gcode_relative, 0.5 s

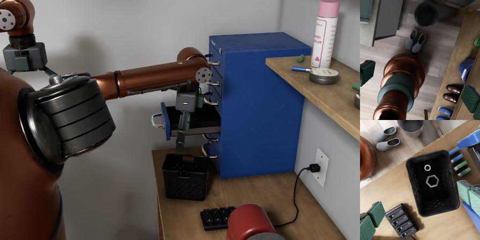R 564 -488 241, 6 11 -99, 96 -29 3, 121. L 506 -65 408, 0 0 -100, 0 -100 0, 138. Camera -489 -337 823, 89 -12 -44, -14 -99 -2

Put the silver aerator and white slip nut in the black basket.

T1 G91 G1 X0.0 Y0.0 Z0.0 A0.0 B0.0 C0.0 S137.5
